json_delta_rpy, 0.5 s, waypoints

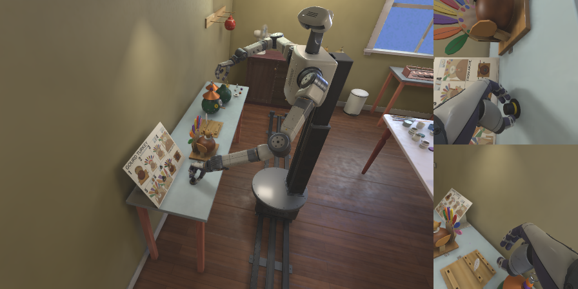R 540 -270 1047, 22 41 -88, 91 25 34, 22, tips 15 28 124, 24 65 125, 6 66 125, -10 40 66, -21 39 59. L 641 407 719, 45 28 -85, -53 85 0, 33, tips 15 -23 124, 24 -72 125, 7 -72 125, -10 -40 66, -21 -39 59. Base. Camera 483 1313 1708, 3 -78 -63, -100 -7 4

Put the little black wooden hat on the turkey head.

{"right": {"position": {"x": 0.1, "y": 0.0, "z": -0.1}, "rotation": {"roll": -0.1, "pitch": 0.0, "yaw": 0.1}, "grip": 0.24, "index": {"index_x": 0.0, "index_y": -0.1, "index_z": 0.0}, "middle": {"middle_x": 0.0, "middle_y": 0.3, "middle_z": -0.2}, "ring": {"ring_x": -0.1, "ring_y": -0.1, "ring_z": 0.0}, "little": {"little_x": 0.3, "little_y": 0.0, "little_z": 0.0}}, "left": {"position": {"x": 0.1, "y": 0.0, "z": 0.2}, "rotation": {"roll": 0.1, "pitch": -0.1, "yaw": 0.0}, "grip": 0.22, "thumb": {"thumb_x": 0.0, "thumb_y": -5.9, "thumb_z": 0.1}, "index": {"index_x": 0.0, "index_y": 8.3, "index_z": 0.1}, "middle": {"middle_x": 0.0, "middle_y": 8.5, "middle_z": 0.1}, "ring": {"ring_x": -0.1, "ring_y": -0.8, "ring_z": 0.4}, "little": {"little_x": 0.0, "little_y": -0.1, "little_z": -0.2}}}
